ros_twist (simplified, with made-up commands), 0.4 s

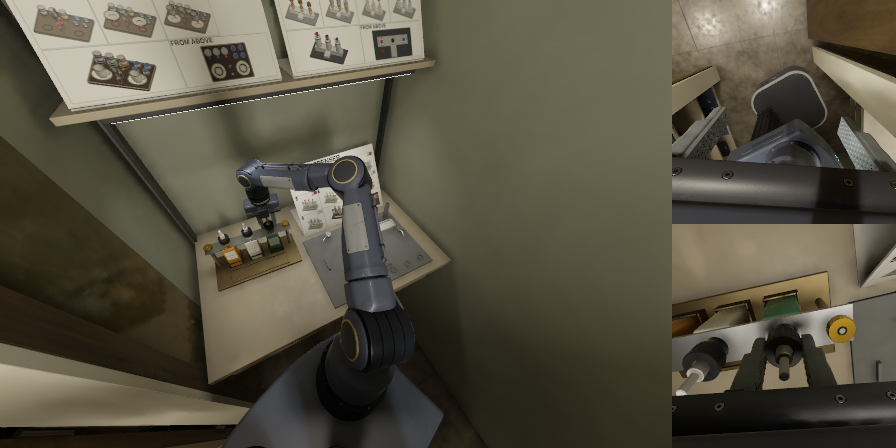R 592 -274 158, 0 0 -100, -47 -88 0, 33. L 169 386 390, 0 0 -100, 82 -57 0, 110. Base. Head -45 48. Camera 27 -56 780, 47 -47 -75, -71 -70 0

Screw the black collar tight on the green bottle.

right_twist: {linear: {x: 0.002, y: 0.001, z: 0.001}, angular: {x: 0.00, y: 0.02, z: -2.20}}
right_gripper: {position: 0.000}
left_twist: {linear: {x: 0.000, y: 0.000, z: 0.000}, angular: {x: 0.00, y: 0.00, z: 0.00}}
left_gripper: {position: 0.110}
cmd_vel: {linear: {x: 0.000, y: 0.000}, angular: {z: 0.000}}
head: {pan: 0.00, tilt: 0.00}
